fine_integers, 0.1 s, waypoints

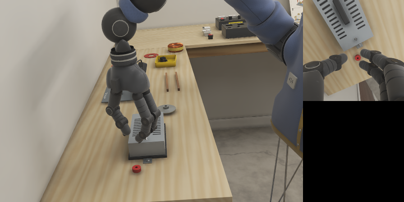R 713 178 98, -1 -1 -100, -75 66 1, 28, tips 0 -26 177, 15 25 179, -15 25 178. Camera 745 915 494, -10 -91 -40, -98 15 -9
71306,17839,9838,12902,-28478,-14,2817,0,-2572,17677,1517,2511,17852,-1517,2479,17812

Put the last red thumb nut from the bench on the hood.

72383,21466,7378,15084,-27589,-42,2937,0,-2673,17700,1517,2571,17862,-1517,2538,17862
